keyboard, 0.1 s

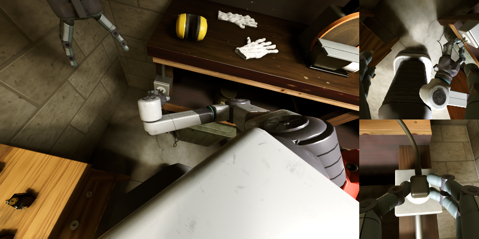R -46 513 409, 6 64 77, -100 -2 10, 19, tips 0 -18 144, 12 19 146, -12 18 146. L -207 247 338, 0 100 0, 83 0 55, 126, tips 0 75 145, 12 -74 147, -12 -74 147. Camera 657, 10 88 46, 99 -12 0

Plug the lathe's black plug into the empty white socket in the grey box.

R> w2 x15 index 0 -1 -1
